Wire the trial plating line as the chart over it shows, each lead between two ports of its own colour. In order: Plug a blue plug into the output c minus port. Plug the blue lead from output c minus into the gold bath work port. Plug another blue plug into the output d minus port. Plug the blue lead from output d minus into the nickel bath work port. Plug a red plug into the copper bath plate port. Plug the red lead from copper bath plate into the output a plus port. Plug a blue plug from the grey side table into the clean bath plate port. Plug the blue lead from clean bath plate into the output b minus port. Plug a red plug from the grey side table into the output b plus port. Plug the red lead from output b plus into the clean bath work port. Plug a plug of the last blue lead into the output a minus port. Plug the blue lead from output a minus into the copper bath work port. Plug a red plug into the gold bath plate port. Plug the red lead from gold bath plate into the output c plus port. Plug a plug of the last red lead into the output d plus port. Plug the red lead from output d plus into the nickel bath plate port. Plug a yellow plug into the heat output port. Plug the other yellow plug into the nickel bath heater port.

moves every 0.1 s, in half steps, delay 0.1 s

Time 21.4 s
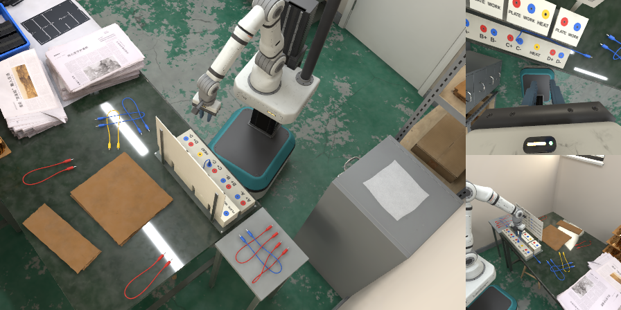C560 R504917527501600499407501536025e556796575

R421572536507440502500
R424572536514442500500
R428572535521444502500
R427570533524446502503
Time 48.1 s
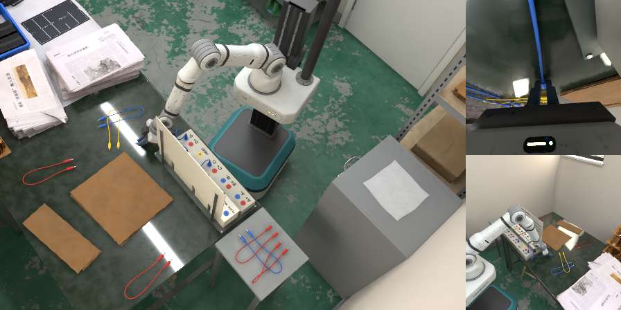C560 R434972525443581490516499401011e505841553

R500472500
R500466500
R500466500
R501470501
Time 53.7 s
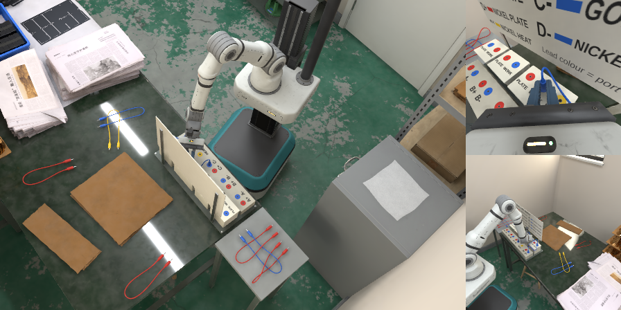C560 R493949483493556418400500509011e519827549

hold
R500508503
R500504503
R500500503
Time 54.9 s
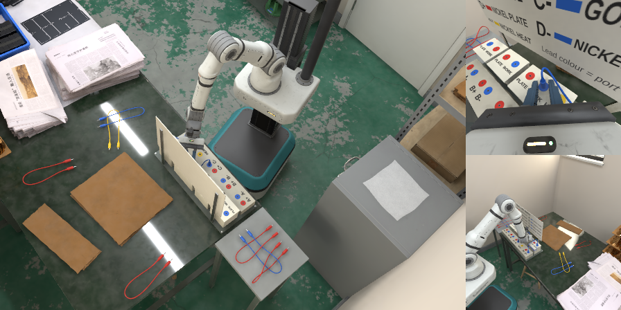C560 R493945485492558419400500510025e522823552

R506438533530502497500
R509448527541506494500
R512462522548508493500
R510474513544510494500
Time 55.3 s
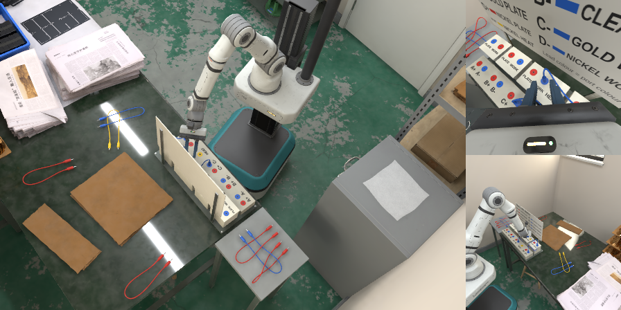C560 R495935491493577436401501512025e535809559

R507480510537510495500
R511486509530508497500
R511488506527506496500
R514490506526506495500
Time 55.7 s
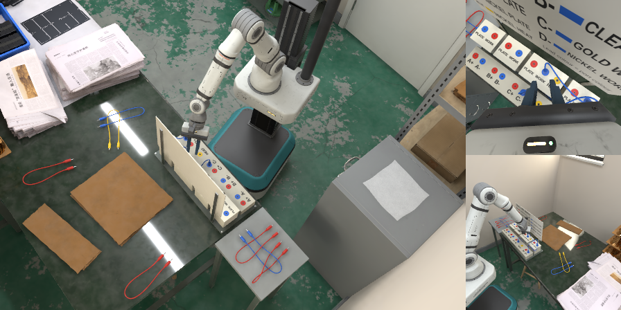C560 R497931493491589455402500518025e543806560

R515490507529506492500
R520488509536508491500
R527484511543512490500
R536480512547516489500
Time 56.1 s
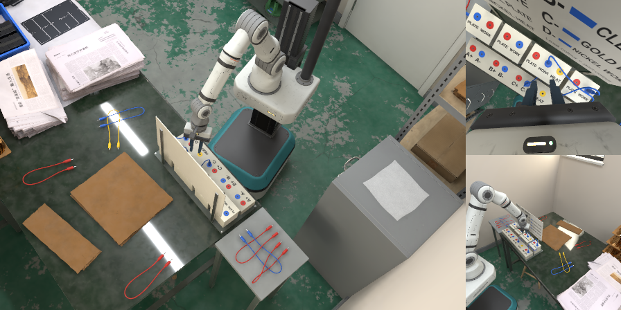C560 R501928494495597478403500524025e547805558

R549474508546522487503
R564470478530532491500
R574472438511540497500
R565482406494542503500
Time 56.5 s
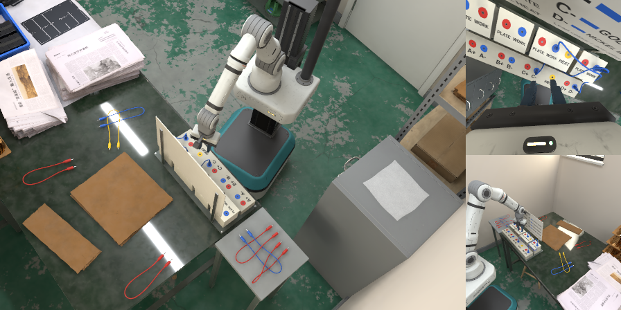C560 R513923489499600499410499543028e552806552

R545492391487540507500
R525500404486528508500
R516500430490516507500
R508500465
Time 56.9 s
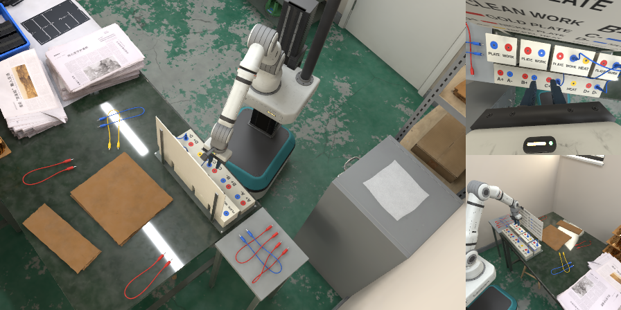C560 R520922471493599493421499561028e556809544

R502500487497502500500
hold
R500500500
hold
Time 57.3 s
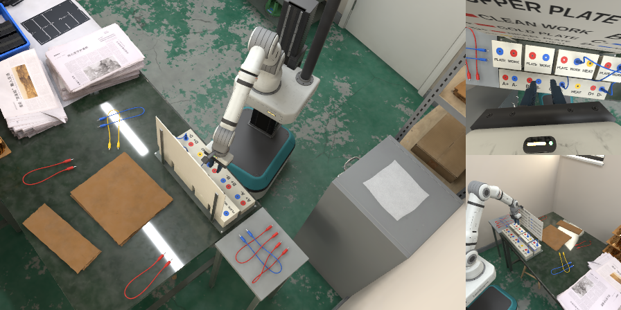C560 R520922469493599492421499562028e556810544

B503500507
B510500520
B518501540
R503502497 B525501559
B530503576
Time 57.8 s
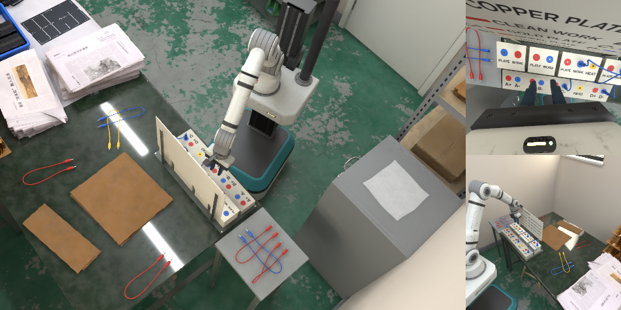C560 R524922462493599491418499558028e557810537

R503498500 B535505587
R503498500 B539507594
B541508595
B536507591
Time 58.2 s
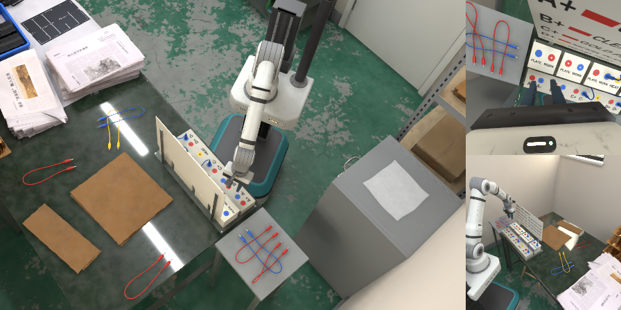C560 R547922440495599490409499541028e565810520

B532510580
B527515551
B519516534
R495498504 B512517516
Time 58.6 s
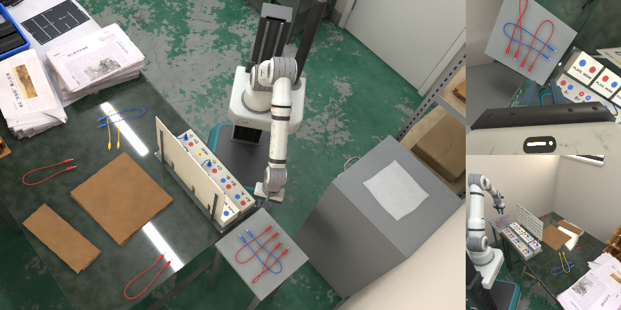C560 R576923425497599490402499520028e575810508

hold
R498502499
hold
hold
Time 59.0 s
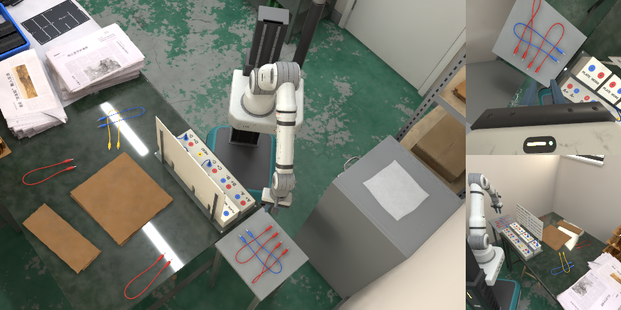C560 R577922424497599489402499518028e574810507

hold
hold
R506516492504504499500 B500500500
R514536483510510497500
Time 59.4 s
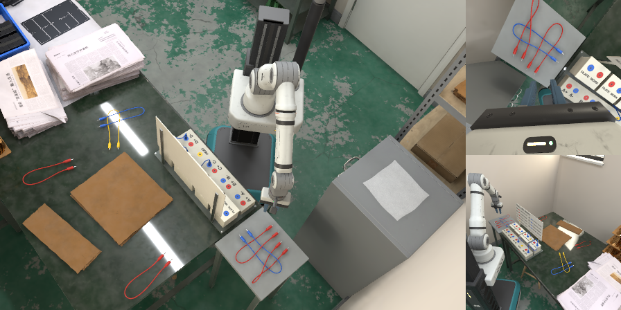C560 R576922424497599489402499519028e574810505

R523560470521520494500
R525572466531530491500
R529580462537536485500
R532582461539540482500
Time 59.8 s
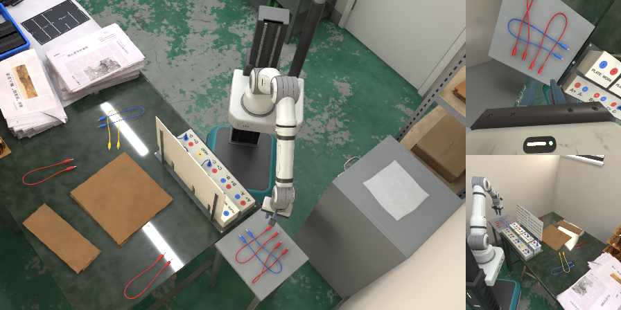C560 R581935418502600506406499534028e575826489

R532582459538540479500
R532582459535540477500
R532580461532538474500
R531576464526534476500
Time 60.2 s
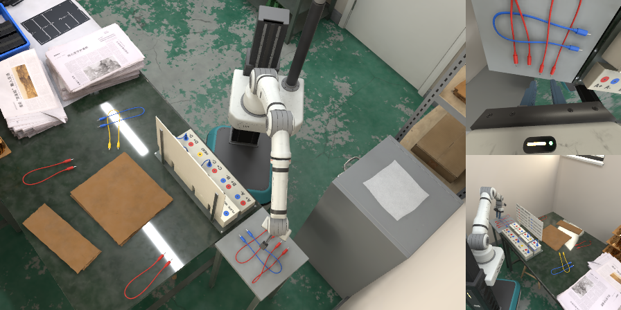C560 R588951410521593530420499559028e573853472

R525562470518524482500
R518546476508512491500
R509524487
hold
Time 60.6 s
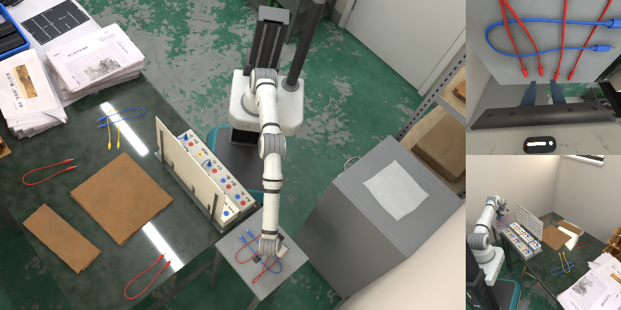C560 R593963404535587536429499570028e572870466

R500500500
hold
R500502500499500498495
R503512503
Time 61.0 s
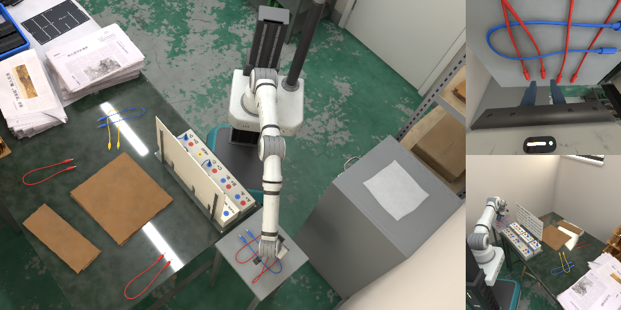C560 R593964404535587536429500570028e572870466

R504524505501502498500
R506532505
R503532503
R501524502
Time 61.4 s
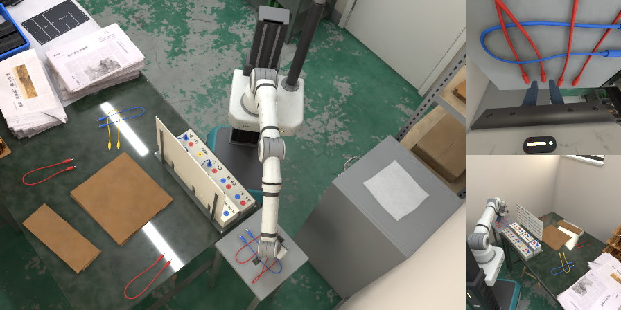C560 R593969405536586536429500571023e572874466

R501516502
R500508500
hold
hold
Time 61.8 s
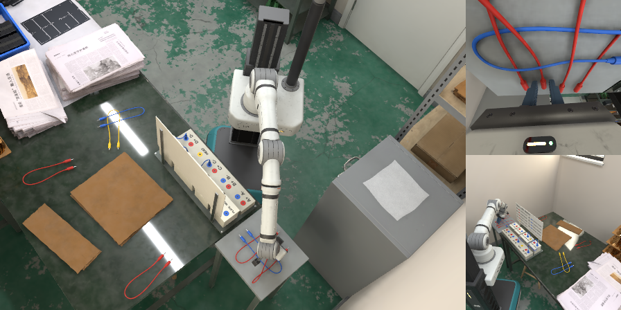C560 R594972405536586536429500571023e572876465

R500500500500500500477
hold
hold
hold
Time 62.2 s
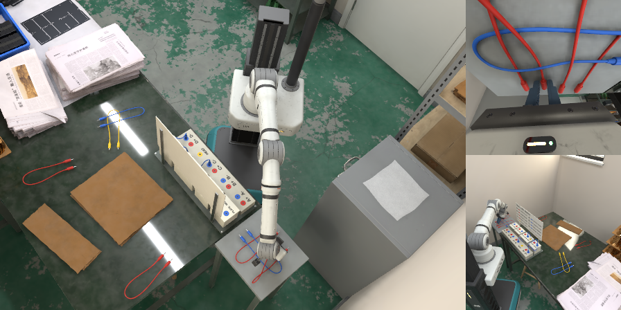C560 R594972405536586536429500571012e572876465

hold
hold
R501496502
R501490502
R500482500
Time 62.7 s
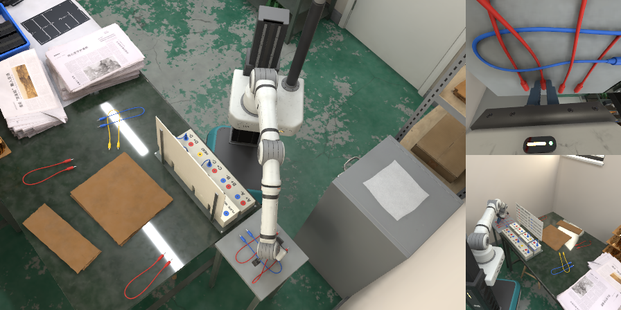C560 R594972405536586536429500571011e572875466

R500472500
R498466501
R499466502
R501472502
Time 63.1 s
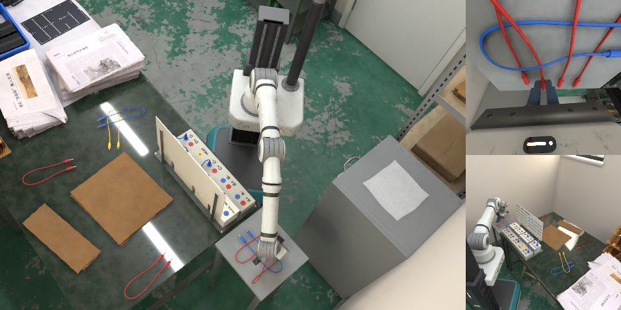C560 R593966405536586536429501571011e572870466

R500484500
hold
R500498500
hold
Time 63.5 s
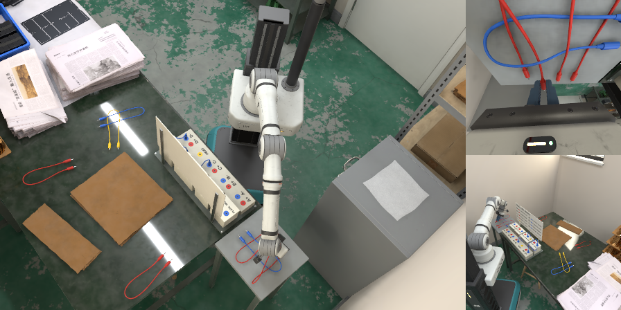C560 R593963405536586536429500571011e572869467

hold
hold
hold
hold
hold
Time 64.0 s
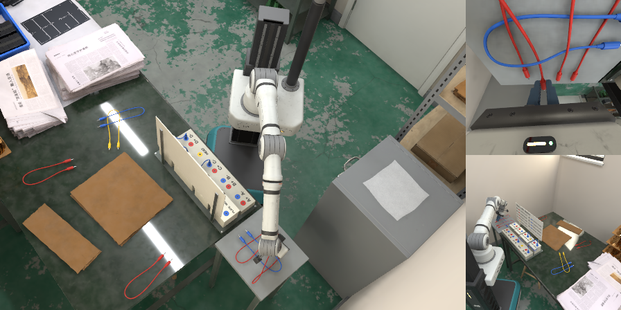C560 R594963405536586536429500571011e572869467

hold
R499478504499500502500
R498452507493502506500
R495424512482510518500
R492412517474516531500
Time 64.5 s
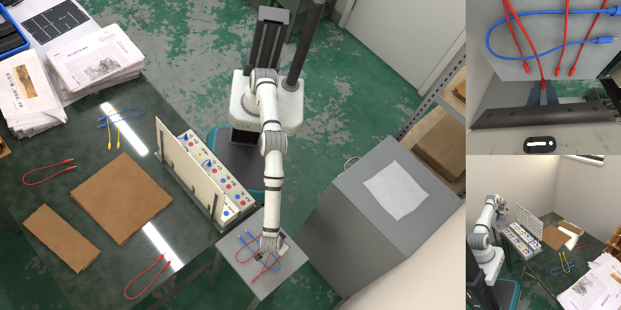C560 R593955406533590530431501573011e573857470

R488408522468520541500
R481414528467522545500
R468430541468522547500
R455446553468522549500
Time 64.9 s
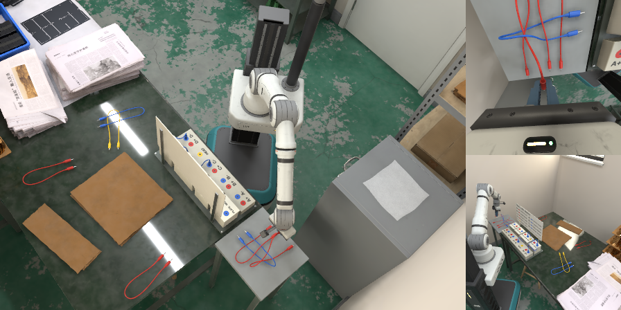C560 R589938412507600505443500582011e578828487

R443470562471522550500
R438490566473522552500
R437506568475522551500
R436512567476522553500
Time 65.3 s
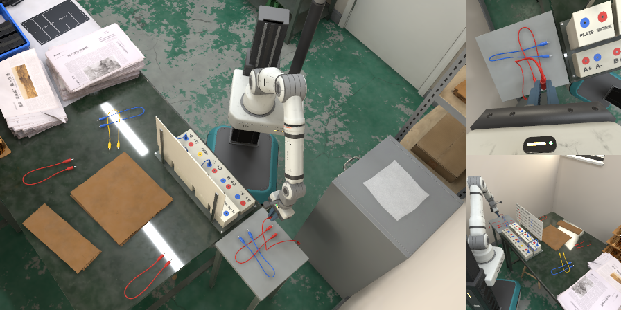C560 R577935425472595486457500590011e582815500

R434512567478522554500
R434512567481522556500
R436514567483522557500
R436518565483524557500
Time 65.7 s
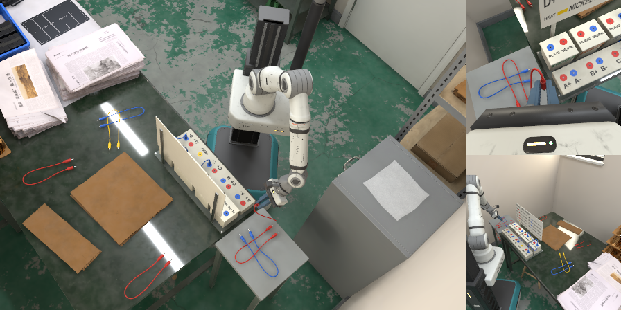C560 R564937439438576481471500596011e587815501

R442532557487522554500
R449548548491518548500
R469556528494512531500
R486552510498506513500
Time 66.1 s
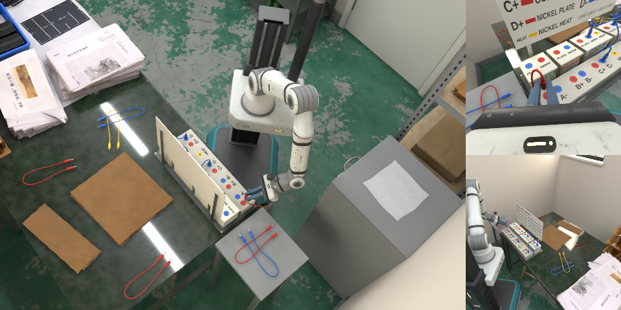C560 R554946448415551485483500599011e594829490

R499530502
R500512500
hold
hold
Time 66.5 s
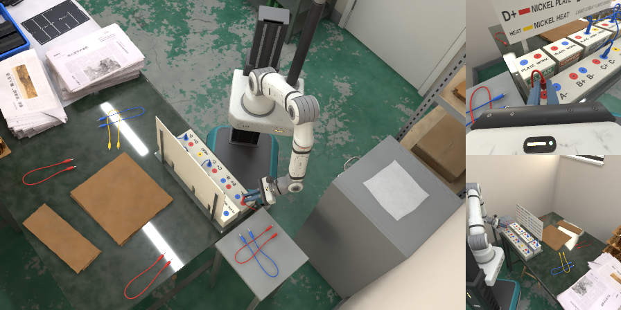C560 R554950449415550486484500599011e595832487

hold
hold
hold
hold
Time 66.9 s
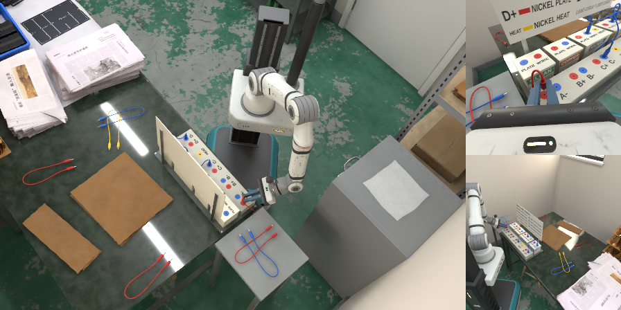C560 R554950449415550486484500599011e595832487

hold
hold
hold
hold
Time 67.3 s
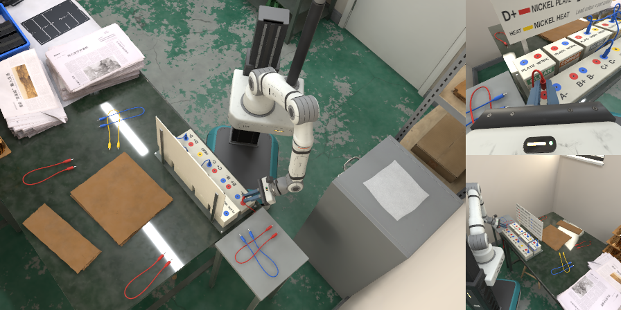C560 R554950449415550486484500599011e595832487

hold
hold
hold
hold
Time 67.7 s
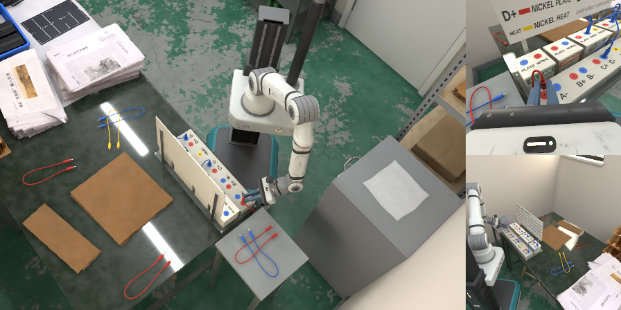C560 R554950449415550486484500599011e595832487

hold
hold
hold
hold
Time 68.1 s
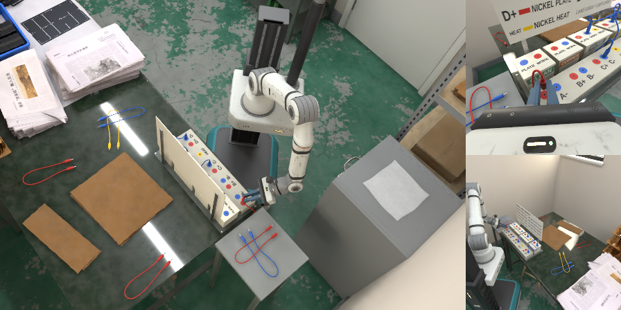C560 R554950449415550486484500599011e595832487

hold
hold
hold
hold
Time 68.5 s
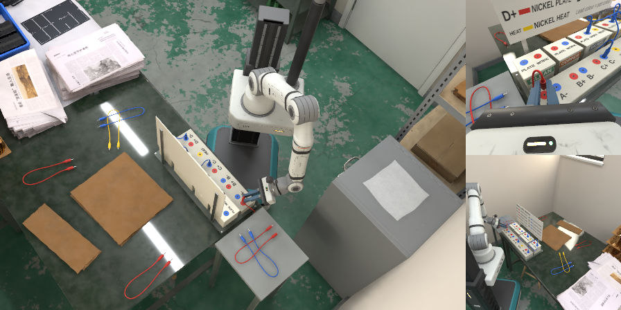C560 R554950449415550486484500599011e595832487

hold
hold
hold
hold
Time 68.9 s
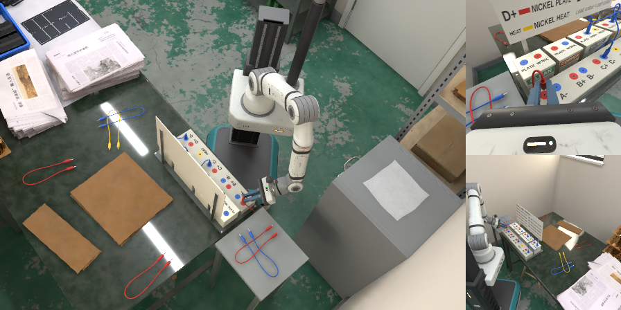C560 R554950449415550486484500599011e595832487

hold
hold
hold
hold
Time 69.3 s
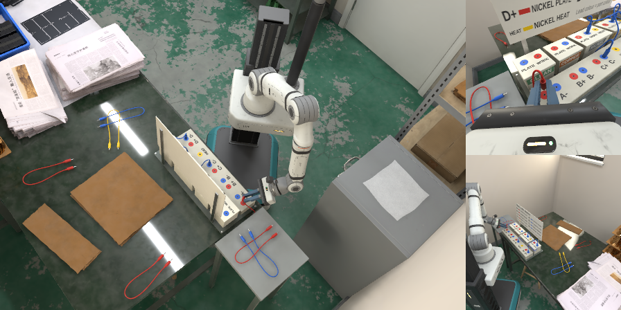C560 R554950449415550486484500599011e595832487

hold
hold
hold
hold
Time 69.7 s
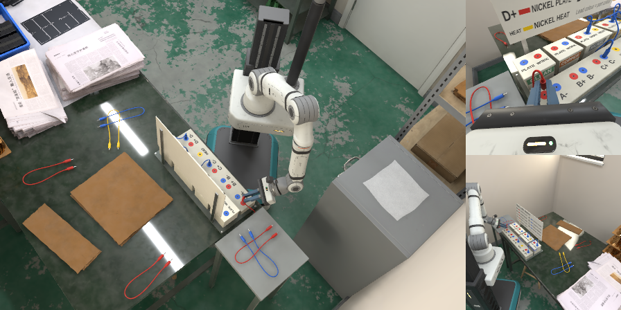C560 R554950449415550486484500599011e595832487

hold
hold
hold
hold
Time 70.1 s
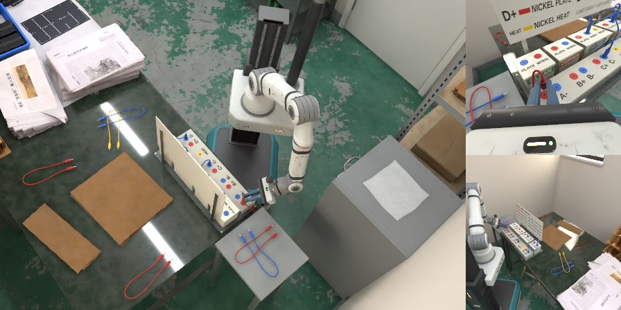C560 R554950449415550486484500599011e595832487

hold
hold
hold
hold
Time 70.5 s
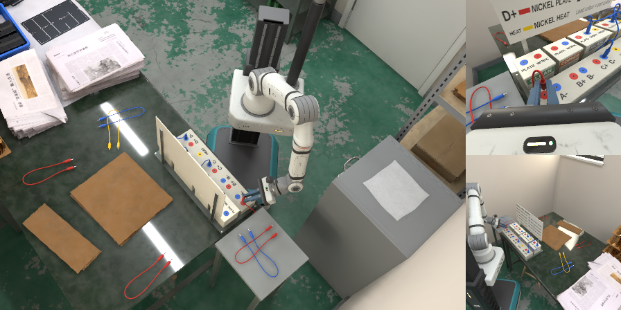C560 R554950449415550486484500599011e595832487

hold
hold
hold
hold
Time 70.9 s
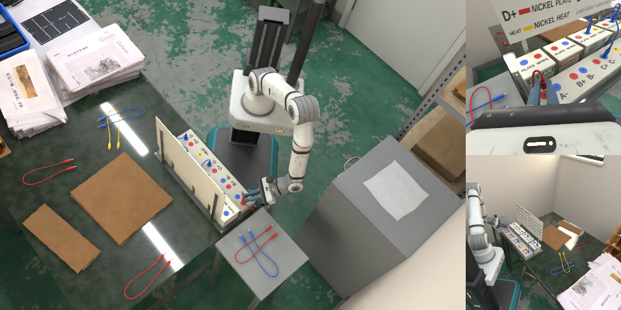C560 R554950449415550486484500599011e595832487

R507490504
R515482508500498500500
R526468511500496500500
R531462514501492502500
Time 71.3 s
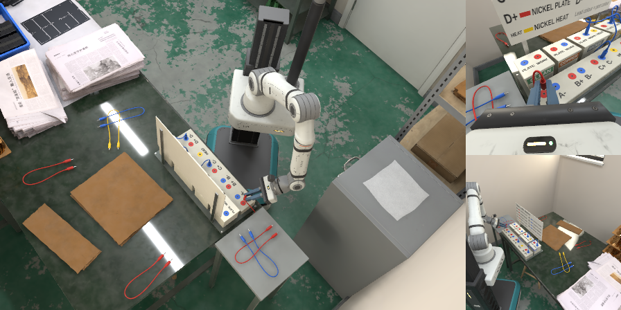C560 R556947450415550484482500598011e596829490

R536454517501490502500
R540452517500490500500
R547444520500490500500
R552436522500488500500
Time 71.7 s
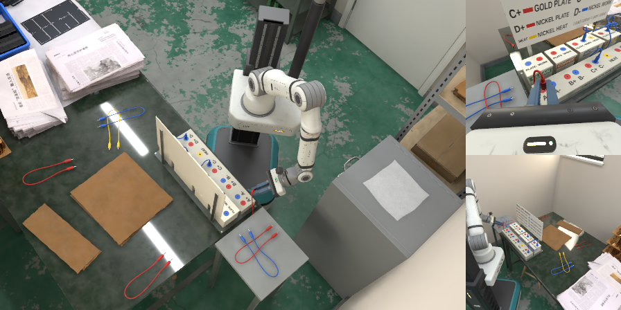C560 R565937453416550478475500597011e600821499

R560422528500486500500
R563410530500484500500
R556402527500482500500
R546402522501480502500
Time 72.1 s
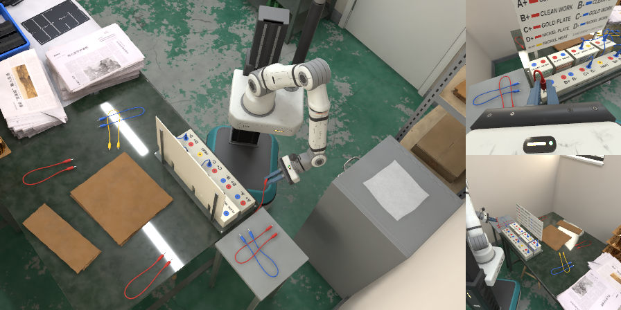C560 R577919459419550468464500593011e600808517

R539408520501480502500
R539416518500482500500
R536420517500484500500
R529420514500486500500
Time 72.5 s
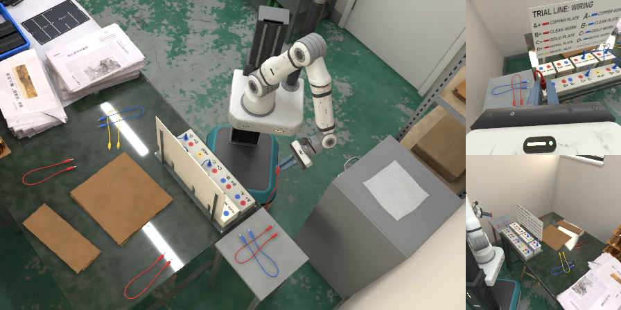C560 R585901463424550458451500587011e594799534

R519418509501486502500
R508418506501486502500
R501426502500486500500
R498432501498490501500
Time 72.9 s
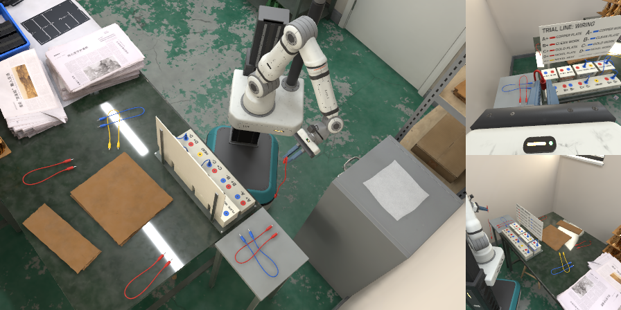C560 R588885465429550451443500582011e585794547

R498438501498492501500
R500444500500494500500
R501456502500494500500
R500466500500494500500
